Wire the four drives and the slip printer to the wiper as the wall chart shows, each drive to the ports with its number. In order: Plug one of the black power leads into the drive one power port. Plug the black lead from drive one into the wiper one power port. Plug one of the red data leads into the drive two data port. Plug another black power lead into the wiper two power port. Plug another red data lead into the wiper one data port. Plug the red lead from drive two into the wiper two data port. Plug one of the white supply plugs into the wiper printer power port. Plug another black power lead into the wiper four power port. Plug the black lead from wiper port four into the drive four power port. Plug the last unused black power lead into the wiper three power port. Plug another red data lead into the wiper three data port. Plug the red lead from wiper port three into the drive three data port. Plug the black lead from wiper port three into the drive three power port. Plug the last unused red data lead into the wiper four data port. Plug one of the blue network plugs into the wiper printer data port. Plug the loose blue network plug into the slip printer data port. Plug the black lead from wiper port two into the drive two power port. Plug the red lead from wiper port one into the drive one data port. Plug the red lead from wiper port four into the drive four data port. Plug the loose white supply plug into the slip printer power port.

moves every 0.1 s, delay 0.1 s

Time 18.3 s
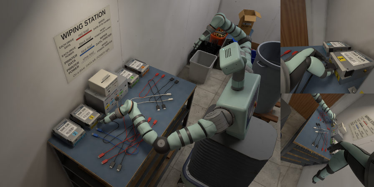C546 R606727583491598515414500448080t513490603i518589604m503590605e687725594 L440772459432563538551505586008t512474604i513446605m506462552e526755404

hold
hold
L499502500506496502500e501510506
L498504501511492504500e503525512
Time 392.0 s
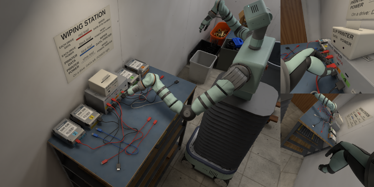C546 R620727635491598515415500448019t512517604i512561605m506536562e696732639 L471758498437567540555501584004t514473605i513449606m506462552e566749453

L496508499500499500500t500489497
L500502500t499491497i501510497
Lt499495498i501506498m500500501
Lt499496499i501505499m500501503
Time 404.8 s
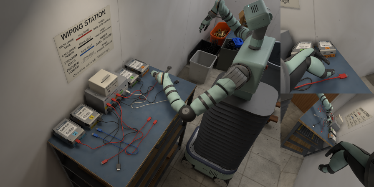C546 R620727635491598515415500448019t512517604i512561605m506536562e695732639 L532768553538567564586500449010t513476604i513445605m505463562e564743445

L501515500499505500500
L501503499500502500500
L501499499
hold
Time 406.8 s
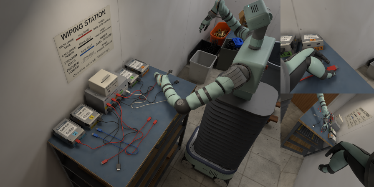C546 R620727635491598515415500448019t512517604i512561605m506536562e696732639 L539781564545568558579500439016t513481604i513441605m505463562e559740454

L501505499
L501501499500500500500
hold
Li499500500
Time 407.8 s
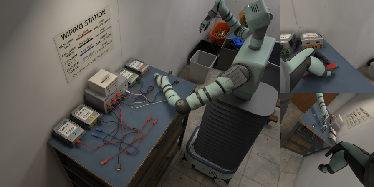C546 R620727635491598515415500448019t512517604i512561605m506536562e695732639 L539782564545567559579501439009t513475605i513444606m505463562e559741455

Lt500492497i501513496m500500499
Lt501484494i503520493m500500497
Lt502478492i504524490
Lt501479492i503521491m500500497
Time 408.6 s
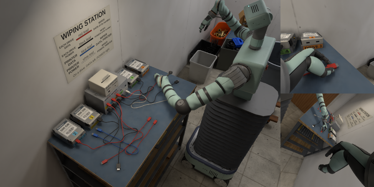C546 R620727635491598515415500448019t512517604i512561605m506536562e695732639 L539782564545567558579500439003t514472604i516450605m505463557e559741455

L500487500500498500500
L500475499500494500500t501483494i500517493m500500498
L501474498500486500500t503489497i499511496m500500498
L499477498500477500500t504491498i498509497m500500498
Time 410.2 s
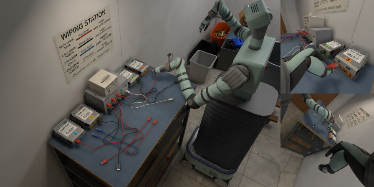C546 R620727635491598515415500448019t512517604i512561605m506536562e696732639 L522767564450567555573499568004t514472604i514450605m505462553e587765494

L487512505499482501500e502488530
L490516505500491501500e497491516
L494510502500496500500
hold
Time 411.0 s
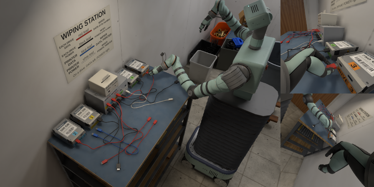C546 R620727635491598515415500448019t512517604i512561605m506536562e696732639 L516773566438567541555500583004t514473604i513449605m505462553e587761503

Lt501491497
hold
hold
L499498500499503500500
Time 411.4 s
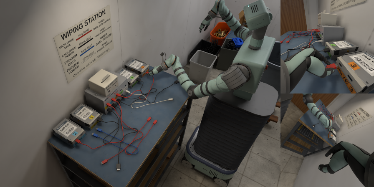C546 R620727635491598515415500448019t512517604i512561605m506536562e696732639 L516773566438567541556500583005t514473604i513449605m505462553e587761503

L496498501498508500500
L494498501498508500500
L495498501499505500500
L496498500
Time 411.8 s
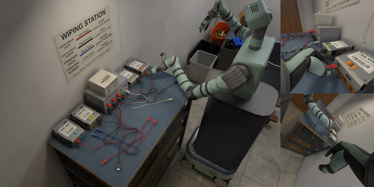C546 R620727635491598515415500448019t512517604i512561605m506536562e696732639 L513773567442568545563502578005t514473604i513449605m505462553e584760500

L498499499501499500500
L499499498501496500500
L499499499500494500500
L500499500500493500500
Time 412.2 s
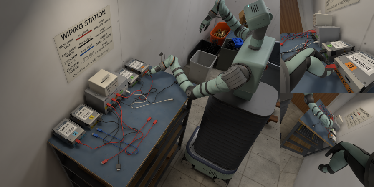C546 R620727635491598515415500448019t512517604i512561605m506536562e696732639 L513773567440568542559502581005t513473604i513449605m505462553e585759502

L500499500500492500500
L500499501500492500500t503488497i502512496
L500499503500492501500t503486496i502514495
L500498503500495501500t504484495i503516494
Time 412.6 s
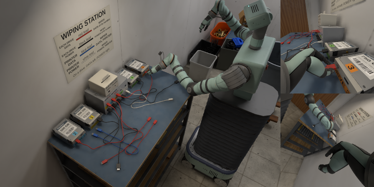C546 R620727635491598515415500448019t512517604i512561605m506536562e695732639 L513773568435567535549502587004t512472604i513449605m505462553e586757508

L500499501500498500500t504482494i503518493
Lt505480492i504520491
Li504521491
hold
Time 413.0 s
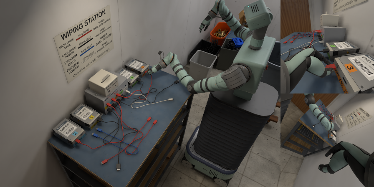C546 R620727635491598515415500448019t512517604i512561605m506536562e695732639 L513773568434568534547502588003t512472604i513449605m505462553e587756510

L499498500502498500500
L499499500504496500500e506497510
L498500501505493499500e512495516
L498500501507491498500e514491521
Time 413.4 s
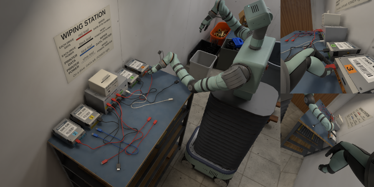C546 R620727635491598515415500448019t512517604i512561605m506536562e695732639 L513773569433566533542498591003t512471604i513449605m505462553e590755513

L498500502504495499500
L498500502498500501500
L497499501498499500500
L497499501503495498500e504492512
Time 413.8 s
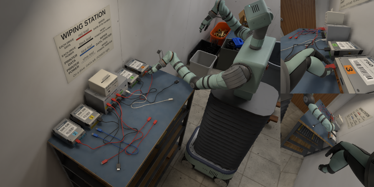C546 R620727635491598515415500448019t512517604i512561605m506536562e695732639 L513773569432567530537496593003t512471603i513449605m505462553e592753517

L497499501505495498500
hold
hold
L498500500
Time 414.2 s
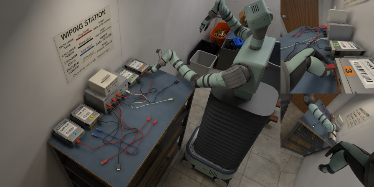C546 R620727635491598515415500448019t512517604i512561605m506536562e695732639 L513773570432567530533492594003t511471603i513449605m505462553e593752520

Lt506483494i503519493
L498500499t503492498i501509498
L499500499t500501500i501500500
L499500499499503500500i500499500
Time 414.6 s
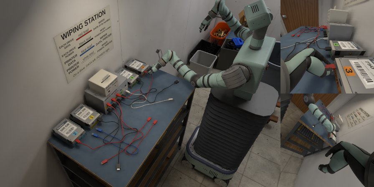C546 R620727635491598515415500448019t512517604i512561605m506536562e695732639 L513773569432567530533492594004t511472604i513448606m505462553e594752519

L499499499498507501500t500502500i500499500
L501498496498509501500t501502500i500499499e496511485
L505499493497509501500t501504500i500497499e497513482
L507499493497508501500t501506500i500494499m500501504e499512483
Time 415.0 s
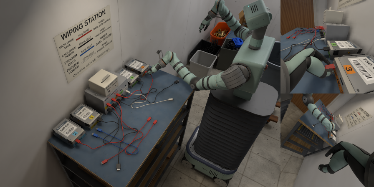C546 R620727635491598515415500448019t512517604i512561605m506536562e695732639 L513773569435567535544496590008t511474604i513446605m505462553e593757514

L508500493498508501500t501506501i500495500m500501503e499512484
L507500493498508501500m500501507e499511483
L507500493498507501500m500501506e498509484
L505500495498505500500m500500505
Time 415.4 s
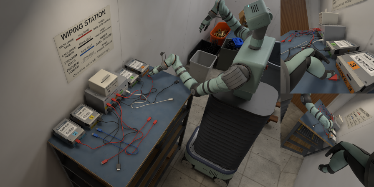C546 R620727635491598515415500448019t512517604i512561605m506536562e695732639 L517774566438568540554500584015t512480605i513441605m505464559e593762506

L502499497m500500503
hold
hold
L504497493501507501500m500500501
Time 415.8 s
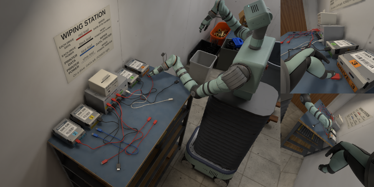C546 R620727635491598515415500448019t512517604i512561605m506536562e696732639 L517774566439568541556500583016t512480605i513441605m505464562e593762505

L508496487501515501500
L509495484500519501500
L508495484500521501500t501501500e493512458
L508496486501520500500e491508460
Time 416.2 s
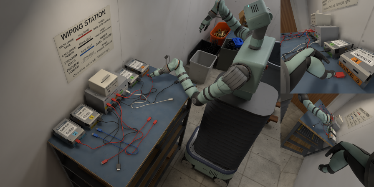C546 R620727635491598515415500448019t512517604i512561605m506536562e695732639 L521772561451567556576501565016t512481605i513441605m505464562e592769489

L508496489501516500500e493504468
L505497493500509500500
hold
hold
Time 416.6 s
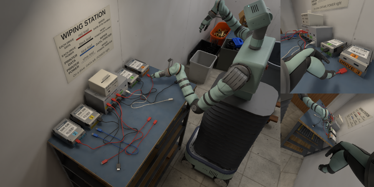C546 R620727635491598515415500448019t512517604i512561605m506536562e696732639 L523772558460567563585501553017t513481605i513441605m505464562e590770480

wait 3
L500498498
hold
L500499498
hold
hold
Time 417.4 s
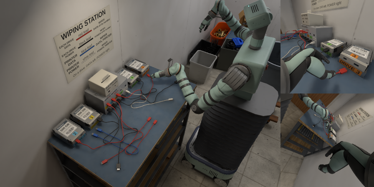C546 R620727635491598515415500448019t512517604i512561605m506536562e695732639 L523772558460567563585501553017t513481605i513441605m505464562e590770480

L495502506502500501500
L490505514
L488507519503501502500
L488509519503501502500
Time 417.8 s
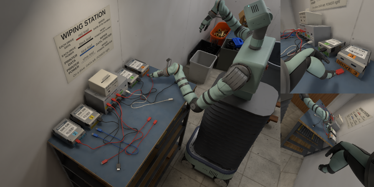C546 R620727635491598515415500448019t512517604i512561605m506536562e695732639 L520774564460565565585501552017t513481605i513441605m505464562e588768483

L490513515502501501500
L493516510e492494505
L497515504
L499510500
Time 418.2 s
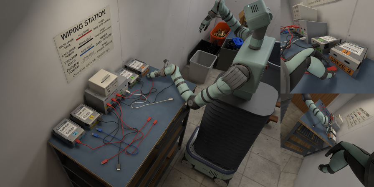C546 R620727635491598515415500448019t512517604i512561605m506536562e696732639 L516781569460563566586501552017t513481605i513441605m505464562e585766486

L500505499
hold
L500500499t499500500
hold
Lt499497500i500502500
Lt499491500i500508500
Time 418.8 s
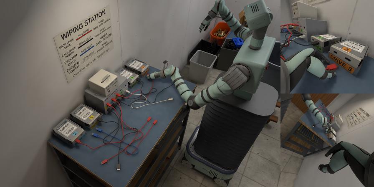C546 R620727635491598515415500448019t512517604i512561605m506536562e695732639 L516782569460563566586500552016t514481605i513441605m505464562e585766485

Lt499496499i500504499
Lt500487497i501512497m500500498
Lt501480493i503520493m500500497
Lt501479493i503520493
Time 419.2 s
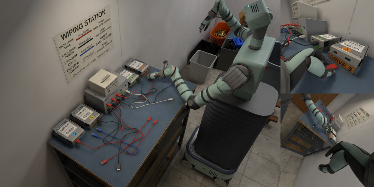C546 R620727635491598515415500448019t512517604i512561605m506536562e695732639 L516783569460563566586500552004t515473603i514449604m505464561e585766486

Lt500485495i502514495m500500497
Lt499492498i500507498m500500497
Lt499494498i499505498
Lm500500497
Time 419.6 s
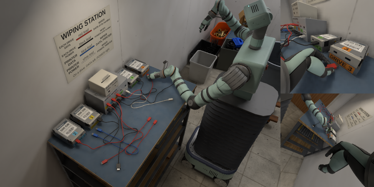C546 R620727635491598515415500448019t512517604i512561605m506536562e696732639 L516783569460563566586500552004t515473604i514449604m505464557e585766486

hold
Lt500491498i501508498m500500497
Lt500489497i502510497
L501498498500499500500t500486495i502513495m500499498
L502493497500495500500t500484494i502516494
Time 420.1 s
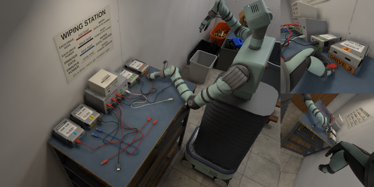C546 R620727635491598515415500448019t512517604i512561605m506536562e696732639 L516783569460563566586501552004t514472604i514449604m505464554e586766486

L503487495500491500500t500491497i501509497m500499499
L503486496499487500500t500495498i501506498m500499499
L502488497499483499500t501493498i502508498
L501490498499482499500t501490497i502510497
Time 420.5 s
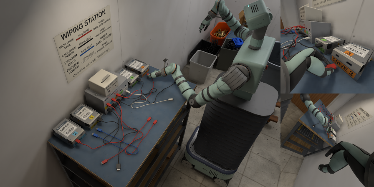C546 R620727635491598515415500448019t512517604i512561605m506536562e696732639 L517778568450564558576500565005t513473604i513449604m505462553e590766494

L501491498498482499500t501487496i502512496e505490529
L499490497499483499500t502485495i502514494e498488524
L496488497499486499500t502484494i502516493e495487519
L497491498t502483494i502517493e496491512
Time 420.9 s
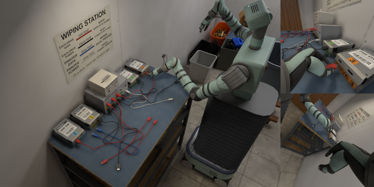C546 R620727635491598515415500448019t512517604i512561605m506536562e695732639 L516774566438566541556500583004t514472604i514449604m505462552e591762504

L500496498500497500500t502486495i502514495e498496504
Lt501492498i501507498e499499501
Lt501494498i501505498
L499498499500501501500i501506498
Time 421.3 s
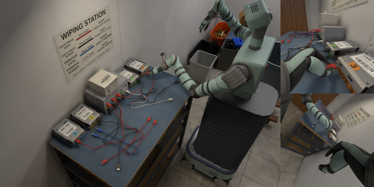C546 R620727635491598515415500448019t512517604i512561605m506536562e696732639 L516773566436566540553500585005t514472604i513449604m505462552e591761505

L497498499501505502500
L495499499502508504500i501508498
L495499500502507503500
L496498500501504501500
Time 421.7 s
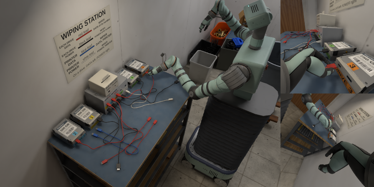C546 R620727635491598515415500448019t512517604i512561605m506536562e696732639 L514773566437563546560502580005t514473604i513448604m505462552e588762501

L497498500
L498499499501499500500
L498499499501496500500t501490497i501509497
L498499500500494500500t502488496i502511496
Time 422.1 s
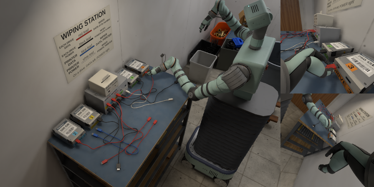C546 R620727635491598515415500448019t512517604i512561605m506536562e695732639 L513773567437562547560501580005t513473604i513449604m505462552e588762501

L499499500500492500500t502486495i502513495
L499499501500491500500t504484495i503515495e499491514
L499499503500491500500t504482494i503517494
L500499503500493500500t504481494i503518493
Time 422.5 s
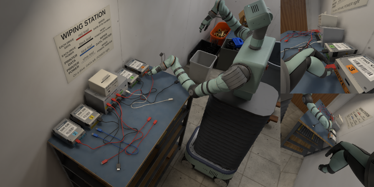C546 R620727635491598515415500448019t512517604i512561605m506536562e695732639 L513773567432562538549501587004t512472603i514449605m505462552e589759507

L499499502500496500500
Lt504482493
hold
hold
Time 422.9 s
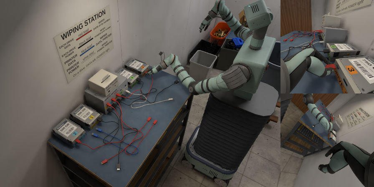C546 R620727635491598515415500448019t512517604i512561605m506536562e695732639 L513773568430563535546501589003t512471604i513449605m505462552e589758509

L502500499
L505500497
hold
L502499498t502489496i502513495
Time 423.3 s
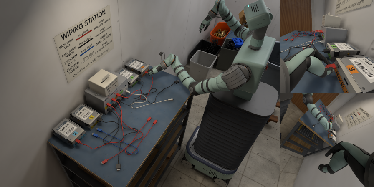C546 R620727635491598515415500448019t512517604i512561605m506536562e695732639 L514773567430563535546501589004t514472604i513449605m505462552e590759508

Lt501494498i501507497
hold
Li501507498
hold
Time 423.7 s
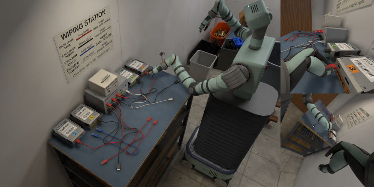C546 R620727635491598515415500448019t512517604i512561605m506536562e696732639 L514773567430563535546501589005t515472604i513448604m505462552e590759508

hold
hold
L500498497499510500500
L499497496498519500500e489511470
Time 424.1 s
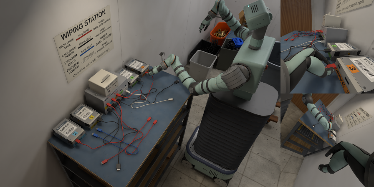C546 R620727635491598515415500448019t512517604i512561605m506536562e695732639 L514773567433563539551502586005t515472604i513448605m505462552e590760506

L498497497498515500500t501492498i502510497e488506477
L497499499t501490497i502512496
L497499500t500493498i501509497
L498499499500499500500
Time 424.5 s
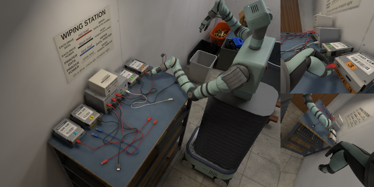C546 R620727635491598515415500448019t512517604i512561605m506536562e696732639 L513773567438564546562503578005t515473604i513449605m505462552e587762500

L499499498500496500500
L499499498501494500500
L499499499501492500500
L499499500500491500500
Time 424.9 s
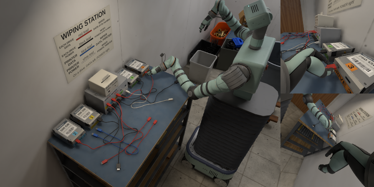C546 R620727635491598515415500448019t512517604i512561605m506536562e695732639 L513773567436564542557503582005t513473604i513449605m505462552e588760504

L500499503500492500500t503491498
L500498504500493500500t504488497i502511496
L500499502500496500500t504486496i502513495
Lt504485495i503515494
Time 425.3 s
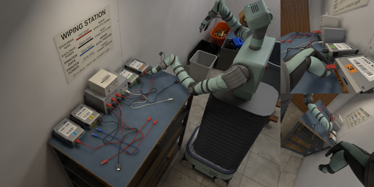C546 R620727635491598515415500448019t512517604i512561605m506536562e695732639 L513773568431564535547503588004t513472604i513449605m505462552e589757509

Lt504483494i503517493
Lt504481493i503518492
L499499500501499500500
L499499501502496501500e504496509
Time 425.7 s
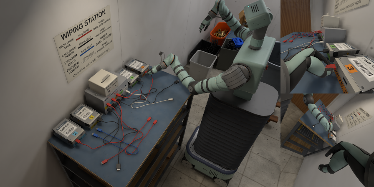C546 R620727635491598515415500448019t512517604i512561605m506536562e695732639 L513773568431564535547503588004t513472604i513450604m505462552e589757510

L499499501504493501500e513494517
L498499501506492499500e516491522
L498500502506492498500e514489522
L498500501502497499500
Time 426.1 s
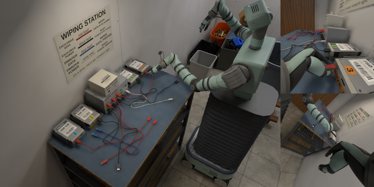C546 R621727635491598515415500448019t512517604i512561605m506536562e695732639 L513773569428562531537496593004t512472604i513449604m505462552e595754517

L497500501497501501500
L496500500499499500500
L497500500502497499500t506481493
hold
